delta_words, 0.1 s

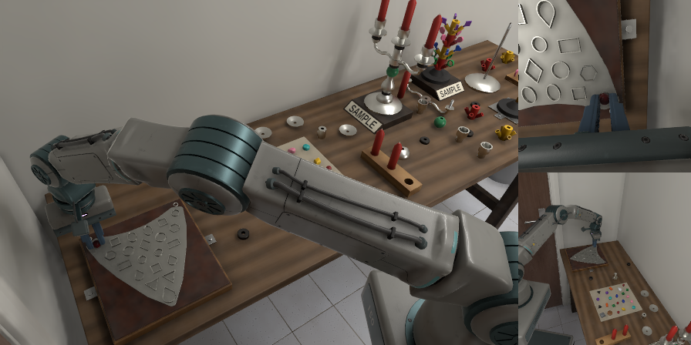R -324 701 486, 0 100 -1, -87 -1 -49, 13. Base. Camera 746, 2 71 70, 100 -2 0

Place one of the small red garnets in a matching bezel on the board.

R down 3 tipaway 0 close 13 B500500500
